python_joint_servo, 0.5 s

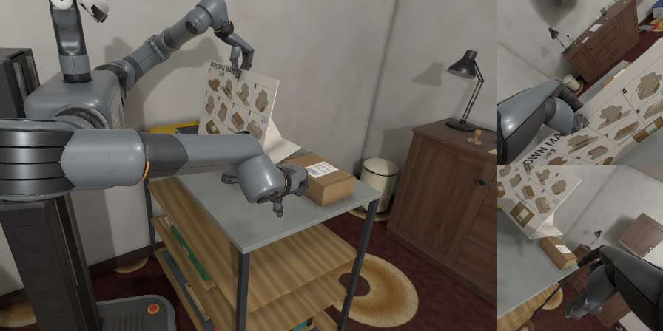R joints 34 111 -38 126 143 -17 -43, 534 -260 1016, 31 29 -90, 66 62 43, 53, tips 17 -1 124, 28 94 125, 6 44 75, -13 40 67. L joints 79 81 -39 126 84 -104 76, 507 211 1209, -4 -1 -100, -96 -28 4, 0, tips 17 -37 124, 24 -53 124, 6 -52 125, -13 -57 120. Torso joints 619. Base. Camera 262 -894 1447, 23 86 -46, 97 -23 5
right.servo_j([0.586, 1.934, -0.666, 2.198, 2.500, -0.300, -0.757])
right.gripper.move(0.053)
right.move_thumb(0.017, -0.001, 0.124)
right.move_index(0.028, 0.094, 0.125)
right.move_middle(0.006, 0.044, 0.075)
right.move_ring(-0.013, 0.040, 0.067)
left.servo_j([1.371, 1.418, -0.677, 2.200, 1.461, -1.819, 1.326])
left.gripper.move(0.000)
left.move_thumb(0.017, -0.037, 0.124)
left.move_index(0.024, -0.053, 0.124)
left.move_middle(0.006, -0.052, 0.125)
left.move_ring(-0.013, -0.057, 0.120)
torso.move(0.619)
base.move(0.000, 0.000, 0.000)

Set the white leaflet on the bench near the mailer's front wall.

right.servo_j([0.586, 1.935, -0.666, 2.197, 2.509, -0.299, -0.766])
right.gripper.move(0.054)
left.servo_j([1.399, 1.303, -0.782, 2.268, 1.410, -1.823, 1.495])
left.move_thumb(0.018, -0.046, 0.121)
left.move_index(0.024, -0.049, 0.123)
left.move_middle(0.006, -0.048, 0.122)
left.move_ring(-0.014, -0.057, 0.121)
